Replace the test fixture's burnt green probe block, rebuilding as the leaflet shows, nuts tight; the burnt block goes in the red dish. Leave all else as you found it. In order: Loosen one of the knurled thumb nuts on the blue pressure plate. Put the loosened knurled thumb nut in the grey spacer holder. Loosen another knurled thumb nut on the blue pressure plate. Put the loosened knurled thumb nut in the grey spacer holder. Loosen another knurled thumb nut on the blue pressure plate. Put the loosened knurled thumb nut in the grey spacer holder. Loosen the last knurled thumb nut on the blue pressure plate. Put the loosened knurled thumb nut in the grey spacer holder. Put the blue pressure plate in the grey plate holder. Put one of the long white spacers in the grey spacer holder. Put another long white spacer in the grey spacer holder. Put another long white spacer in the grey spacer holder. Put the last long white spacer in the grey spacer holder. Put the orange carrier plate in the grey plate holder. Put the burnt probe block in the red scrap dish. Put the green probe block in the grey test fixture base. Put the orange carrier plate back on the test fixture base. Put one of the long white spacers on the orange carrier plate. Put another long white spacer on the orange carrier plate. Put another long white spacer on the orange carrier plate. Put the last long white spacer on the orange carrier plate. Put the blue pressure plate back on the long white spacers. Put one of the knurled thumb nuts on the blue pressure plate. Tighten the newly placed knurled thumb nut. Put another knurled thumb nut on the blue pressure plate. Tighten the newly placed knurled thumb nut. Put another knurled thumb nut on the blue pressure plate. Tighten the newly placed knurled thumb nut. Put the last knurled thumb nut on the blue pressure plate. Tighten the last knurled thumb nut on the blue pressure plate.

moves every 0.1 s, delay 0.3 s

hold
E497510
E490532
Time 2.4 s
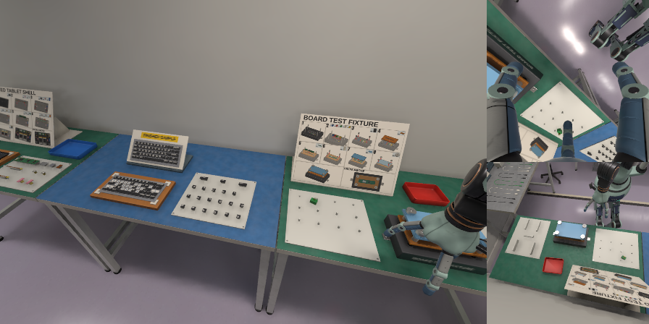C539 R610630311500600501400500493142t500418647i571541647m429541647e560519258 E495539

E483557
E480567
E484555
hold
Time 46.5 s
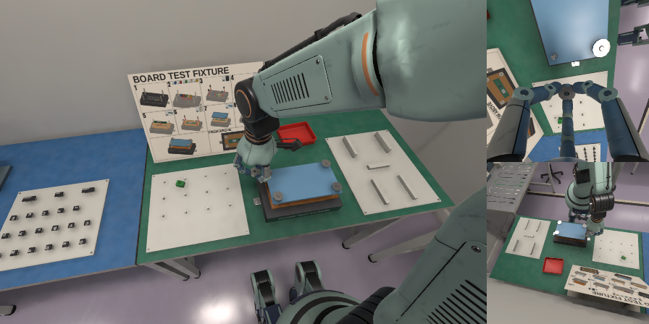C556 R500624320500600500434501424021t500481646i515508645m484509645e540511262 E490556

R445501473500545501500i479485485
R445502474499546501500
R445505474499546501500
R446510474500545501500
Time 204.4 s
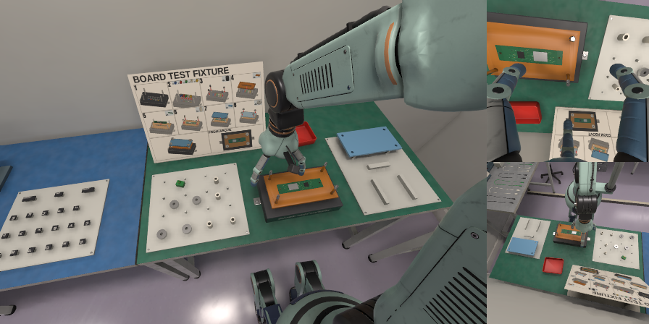C556 R522625328499600500403499523139t500422647i567539646m433539647e543511263 E490556

R543510494500483499500
R529518496500489499500
R513525499500495499500
R503527500
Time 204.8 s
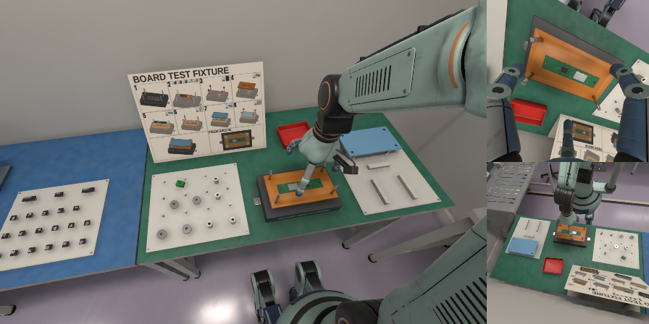C556 R545626325499600500400499491139t500422647i567539646m433539647e546509257 E490556

R500525500
R500522500
R500518500
R500514500
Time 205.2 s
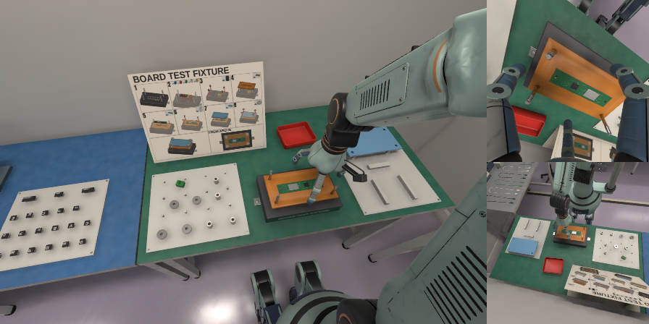C556 R551637324500600500401500484139t500422647i567539646m433539647e547510263 E490556

R500511500
R500507500
hold
hold
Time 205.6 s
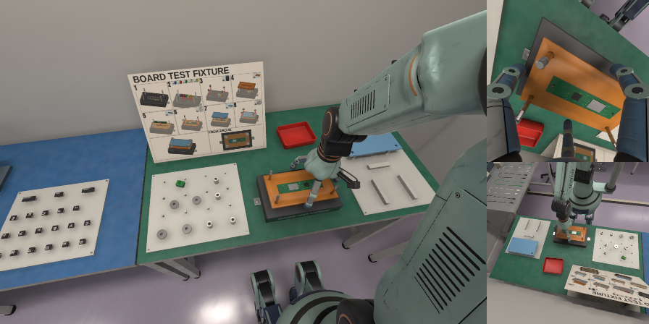C556 R551645324500600500401500484139t500422647i567539646m433539647e547513271 E490556

hold
Rt500504500i492495502m508496502
Ri486492504m514492504
Rt500504500i486492503m514492503
Rt500504500i486492502m514492502
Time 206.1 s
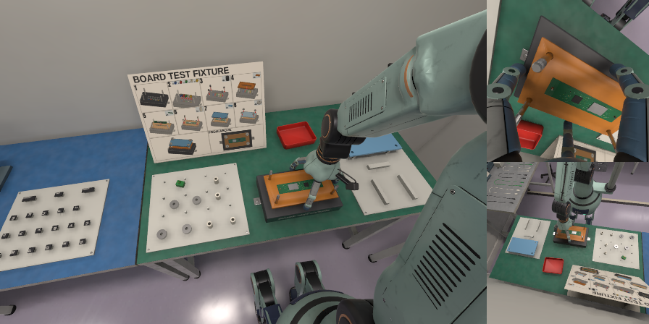C556 R551645324500600500401500484137t500423647i566538647m434538647e547514271 E490556

Ri486493502m514493502
Rt500504500
Rt500505500
Rt500507500
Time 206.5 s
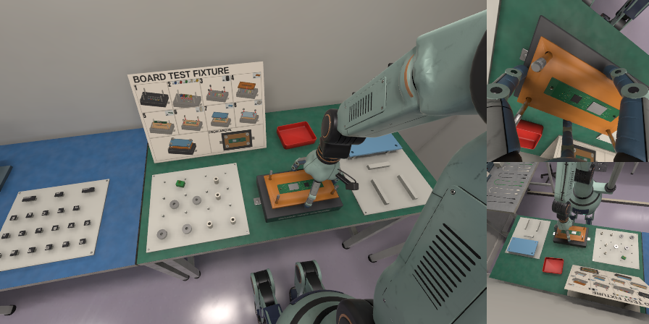C556 R551645324500600500401500484125t500427646i560533648m439534648e547514271 E490556

Rt500509501
Rt500510502
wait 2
R500498500
R500497500
R500495500
R500493500
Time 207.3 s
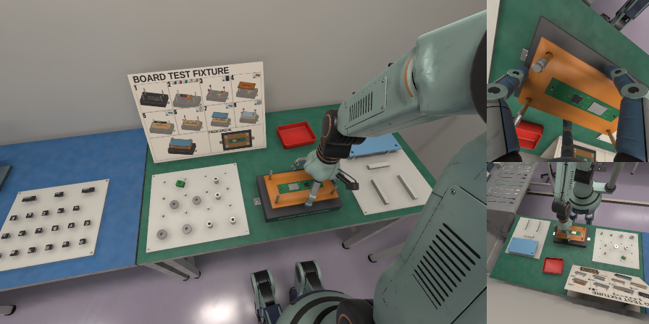C556 R551645324500600500401500484124t500429646i560534648m439534648e547513271 E490556

R500492500
R500492500
R500490500
R500489500
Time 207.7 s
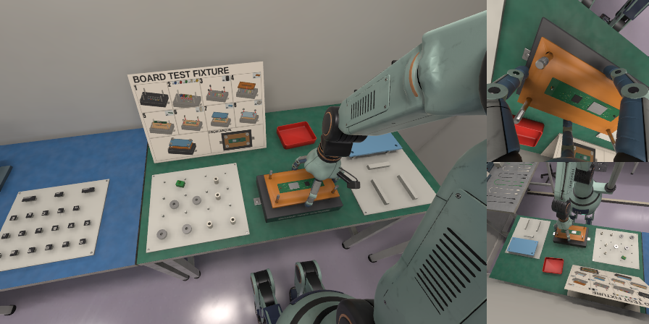C556 R551643324500600500401500484124t500429646i560534648m439534648e547513270 E490556

R500488500
R500488500
R500487500
R500486500
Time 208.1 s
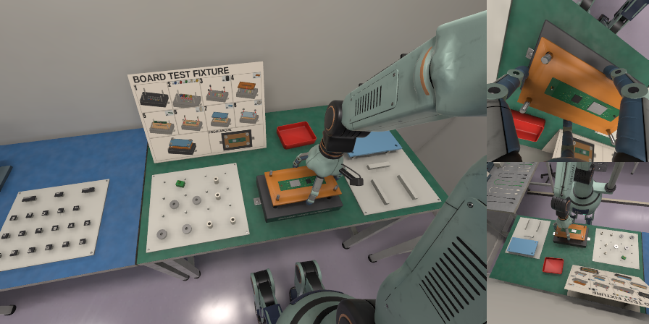C556 R551638324500600500401500484124t500429646i560534648m439534648e547511265 E490556

R500484500
R500484500
R500490500
R500497500
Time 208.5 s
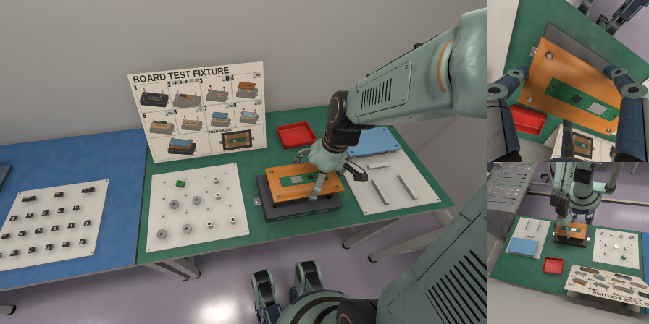C556 R551632324500600500401500484124t500429646i560534648m439534648e547510261 E490556

hold
hold
R515495501
R532491502
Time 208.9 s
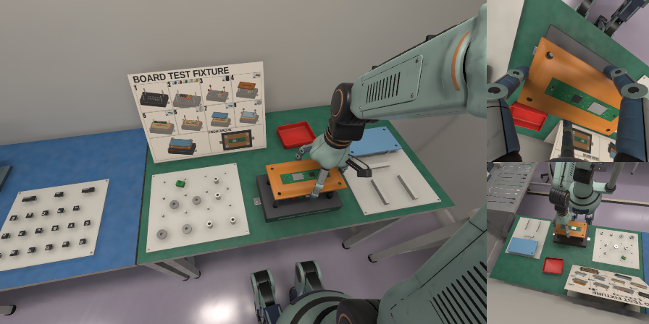C556 R551630324500600500401500484124t500429646i560534648m439534648e547509259 E490556

R548492502
R558497503
R563500503
R565500503
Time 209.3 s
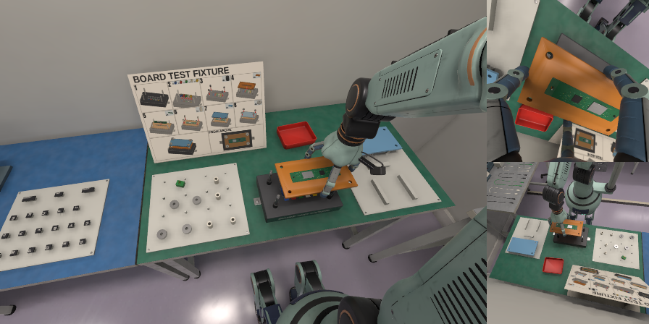C556 R563627324500600500401500484124t500429646i560534648m439534648e548509259 E490556

R564499503
R564499503
R564500503t500500501
R563502504
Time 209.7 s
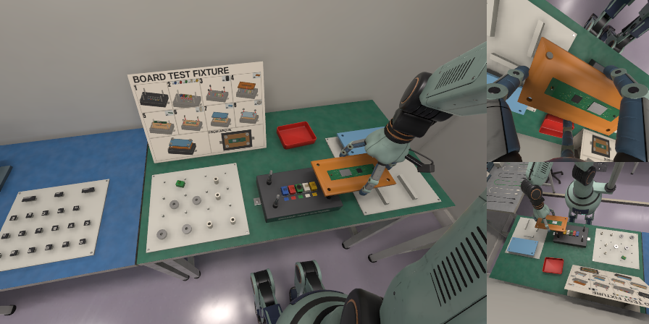C556 R591627325499600500401499484124t500429646i560534648m439534648e555512267 E490556

R561509504t500502502
R556520503t500506502i487496502m513496502
R543536502t500509502
R528549501t500510502
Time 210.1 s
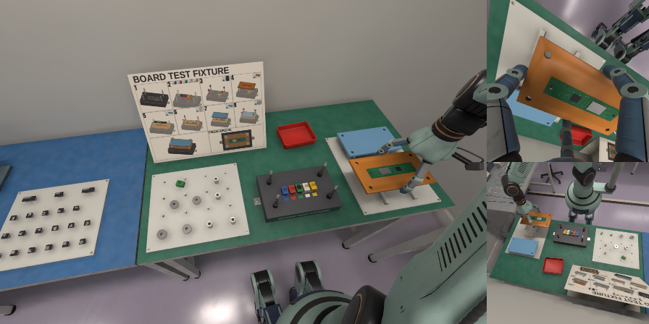C556 R618629327499600500401499484125t500426646i560532649m439533649e568518276 E490556

R515548501
R505538501
R500526500
R499515500
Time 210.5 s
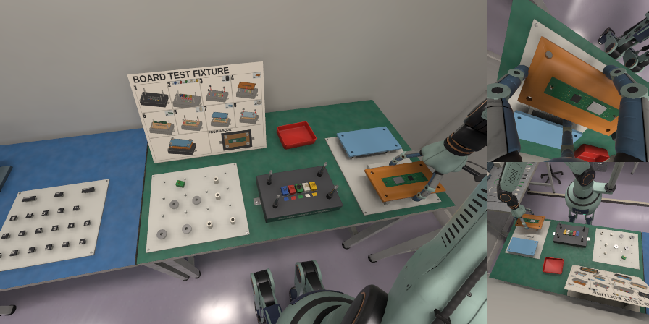C556 R632647327500600499401500484124t500428647i560534649m439534649e581528285 E490556

R500506500
hold
R500500499
R500500499500500501500
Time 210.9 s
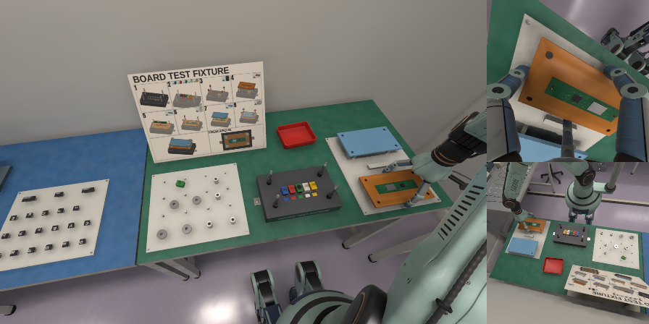C556 R632655327500600500401500484124t500428647i560534649m439534649e584531288 E490556

hold
hold
R500501500t500501500i490496502m510496502
Rt500501500i497499501m503499501
Rt500499500i501501500m499501500
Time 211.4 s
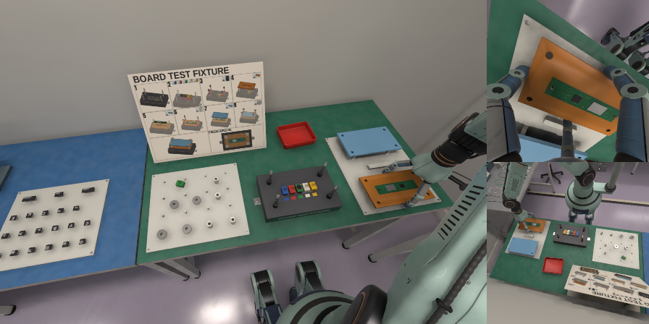C556 R633655327500600500401500484124t500428647i560534649m439534649e584531288 E490556

Rt500498500i502501500m498501500
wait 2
R500499500t500499500i499500500
R500495500t500499500i501501499m500501499
R500491500t500499500i502502499m499501499
R500484500
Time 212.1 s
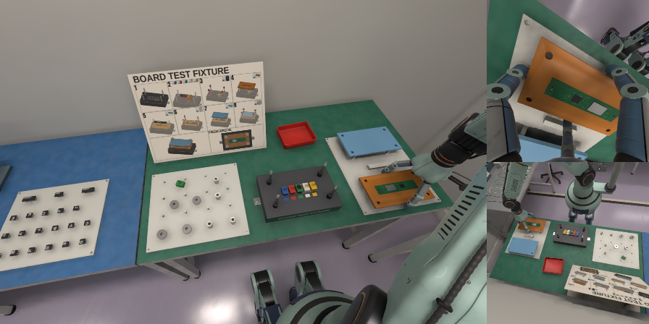C556 R633655327500600500401500484130t500425647i563535649m437536649e585531288 E490556

R500480500i502501499m498501499
R499486500i501501499
Ri501501499m499501499
R500500501
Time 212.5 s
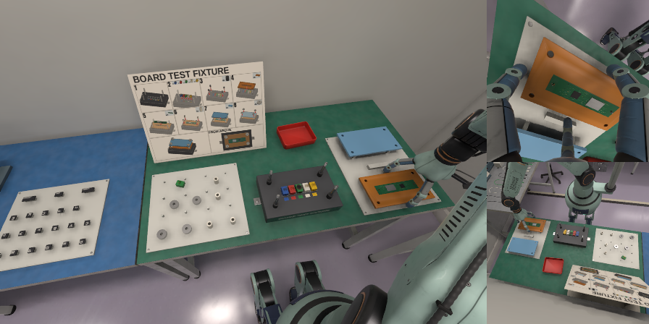C556 R633650327500600500401500484133t500424647i564537648m436536648e582528285 E490556

hold
Rt500504500i496498500m504498500
Rt500513503i486492503m514492503
Rt500513503i486492503m514492503
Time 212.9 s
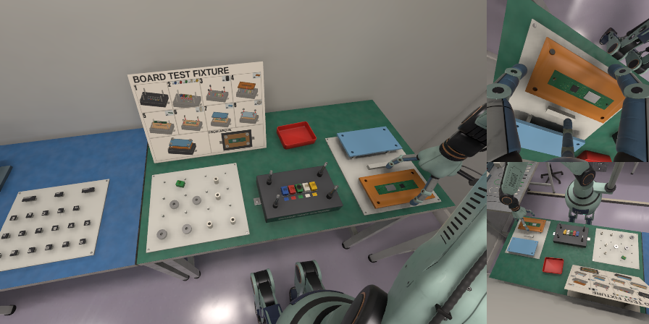C556 R632647327500600500401500484135t500424647i565537647m435537647e582528285 E490556

Rt500511502i486492502m514492502
Rt500507500i486492501m514492501
Ri486492500m514492500
Rt500505499i487492500m513493500
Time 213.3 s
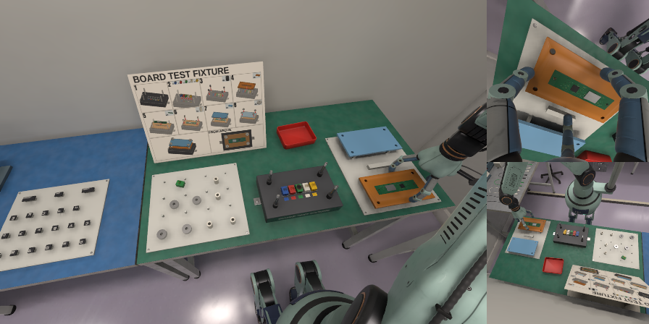C556 R632647327500600500401500484105t500437650i552530649m449529649e582528285 E490556

Rt500506499i488493500m512493500
Rt500507499i489494500m511494500
Rt500508498i490494499m510494499
Rt500507498i490494499m510494499
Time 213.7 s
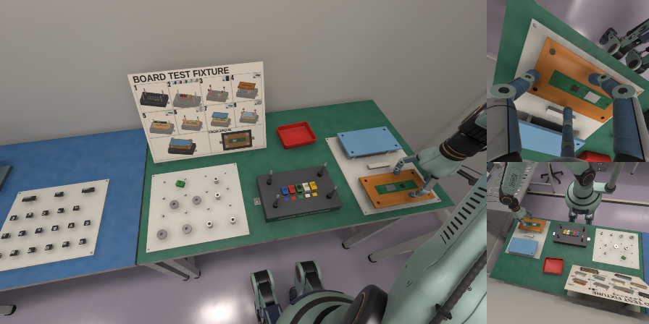C556 R632647327500600500401500484076t500444649i536521650m464521650e582528285 E490556

Ri490494499m510494499
Ri490495499m509495499
R500497500500501500500i494497499
R497485500500506500500i493496498m506496498
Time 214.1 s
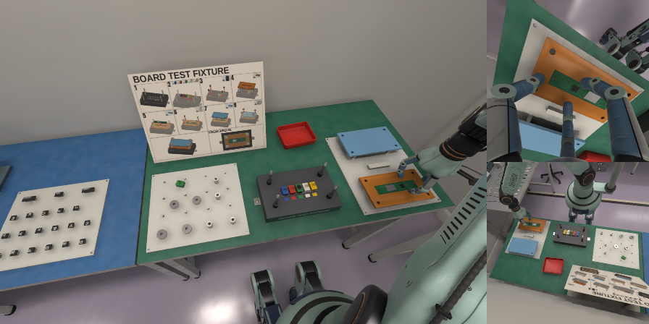C556 R632647327500600500401500484052t500453647i524514649m476514649e582528285 E490556

R492472500500513500500i494497498m506497498
R480464499500519500500
R466462499500523500500
R454468499499525500500i499499500m501499500
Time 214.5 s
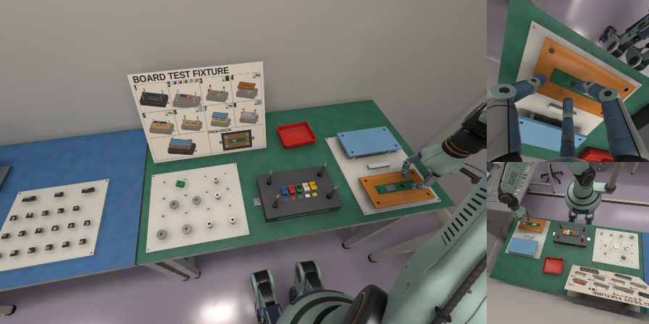C556 R631643327500600500400500490041t500454647i517510648m483510647e581527284 E490556

R447478499499525500500
R444487499500525500500
R442492499500525501500
R441496499499525501500
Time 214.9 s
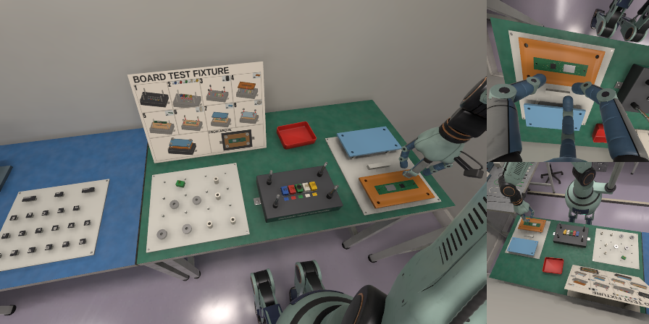C556 R612628327501600500404501530036t500454647i513508647m486508647e564516273 E490556

R440499498499526501500
R440500498500526501500
R440500499500525501500
R441501499500525501500
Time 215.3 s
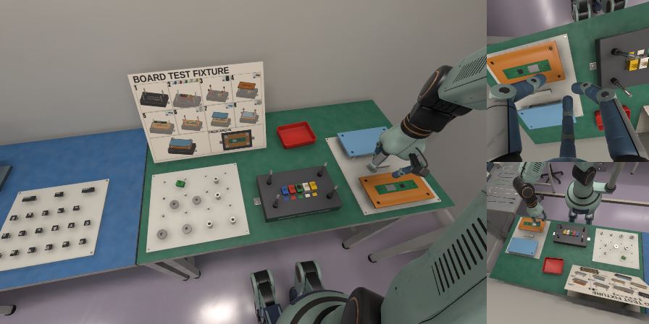C556 R587625327501600500422501563035t500454647i513508647m486508647e553511265 E490556

R440501499500526501500
R442501499500525501500
R445502498500524501500
R456507499500521501500
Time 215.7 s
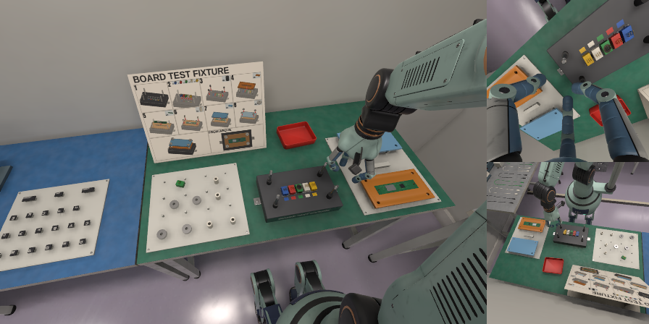C556 R561625326501600500452500588035t500454647i513508647m486508647e548509259 E490556

R470512500500516501500
R485510500500509501500
hold
hold
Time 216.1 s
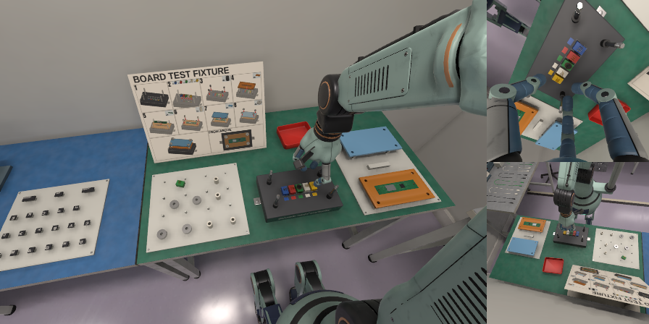C556 R544627326501600500479500598035t500454647i513508647m486508647e546509259 E490556

R500500500500500501500
hold
hold
R500512500
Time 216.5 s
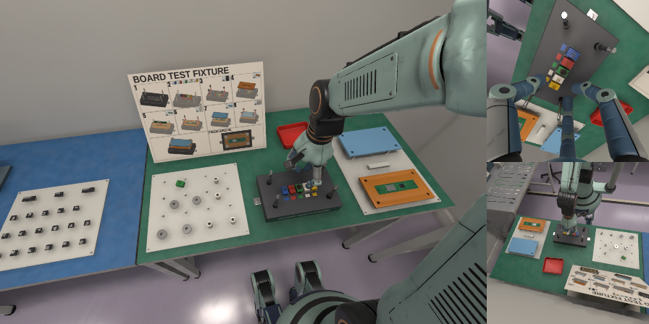C556 R541629326500600500484500599035t500454647i513508647m486508647e546510260 E490556

R500525500
R499531501
R499530501
R500526500
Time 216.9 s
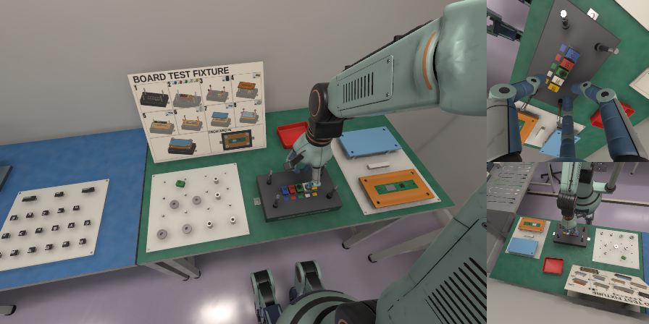C556 R541634326500600500484500599035t500454647i513508647m486508647e546511264 E490556

R500518499
R500513499
R500509500
R500505500
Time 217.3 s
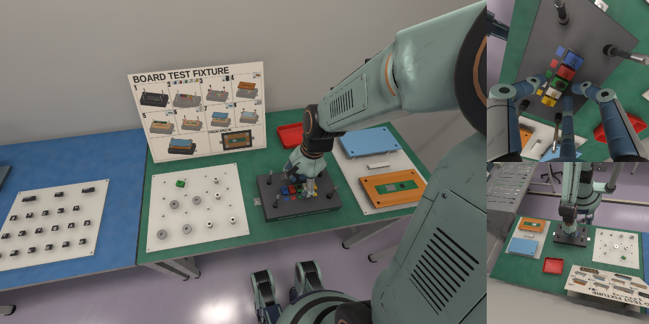C556 R541645326500600500484500599035t500454647i513508647m486508647e545514273 E490556

hold
hold
R500500500
Rt500509500i496498500m504498500
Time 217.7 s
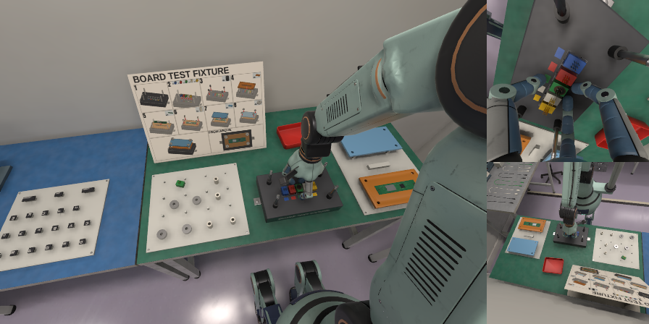C556 R541648326500600500484500599035t500454647i513508647m486508647e545515275 E490556

Rt500508501
Rt500508501i496498500m504498500
Rt500508500i495497499m505497499
Rt500509500m505497499
Rt500509500
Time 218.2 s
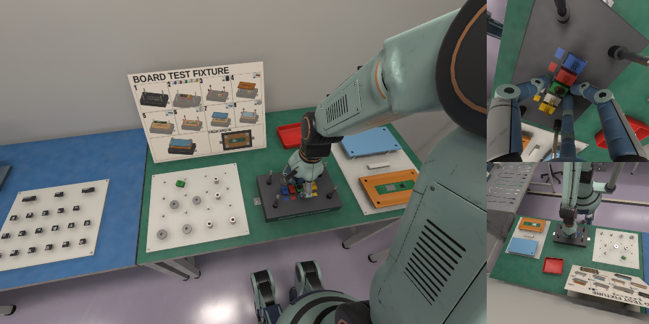C556 R541648326500600500484500599025t500462647i510506647m490506647e545515275 E490556

Rt500510499i496497498m505497498
Rt500512497i494495496m506495496
Rt500514496i493494496m507494496
Ri494493495m506493495
Rt500514495i494492495m506492495
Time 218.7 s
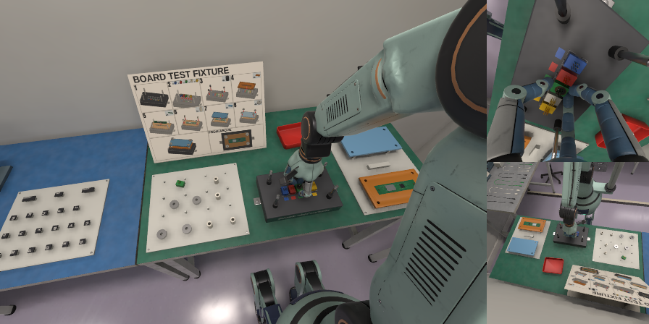C556 R541648326500600500484500599018t500467648i508505647m493505647e545515275 E490556

Ri495491495m505491495
hold
hold
R500497501
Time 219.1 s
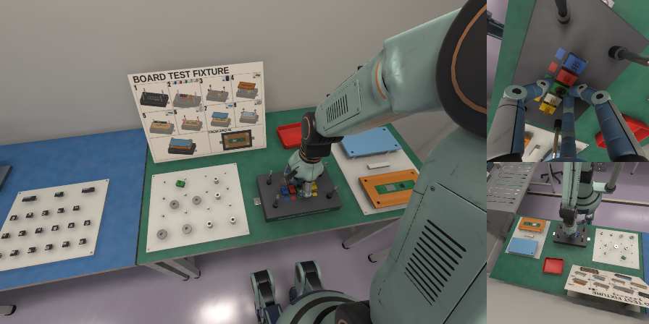C556 R541648326500600500484500599017t500467648i507505646m493505647e545515275 E490556

R500492501
R500488500
R500485500
R500481500
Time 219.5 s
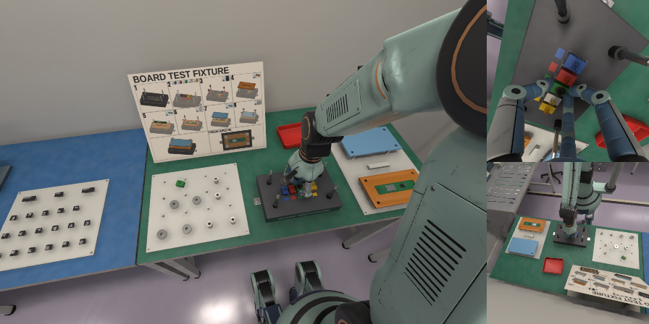C556 R541647326500600500484500599017t500467648i507505646m493505646e545515274 E490556

R500478500
R500475500
R500472503499498500500
R502471515499490500500
